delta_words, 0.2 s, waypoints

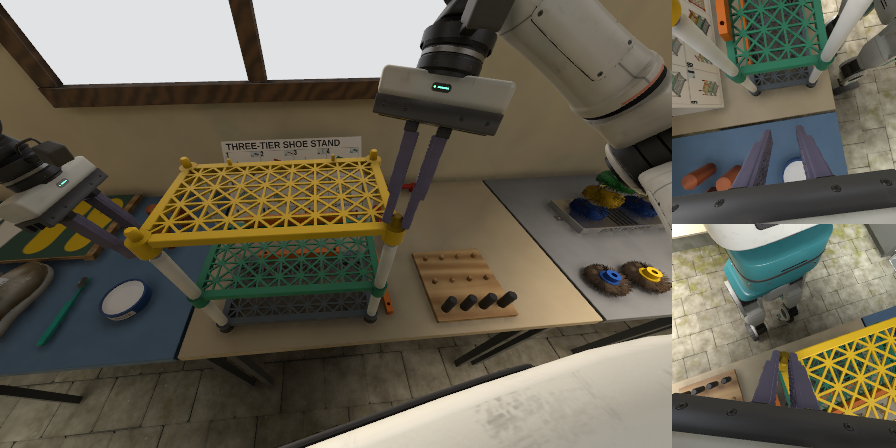R 86 220 221, -19 91 -36, -92 -3 39, 15. L -411 365 286, 26 96 1, 6 0 -100, 38. Base. Head -15 47. Camera 584, 0 73 68, 100 0 0

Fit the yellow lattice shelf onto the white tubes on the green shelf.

R right 1 down 2 tipleft 1 close 15 L right 0 B500500500
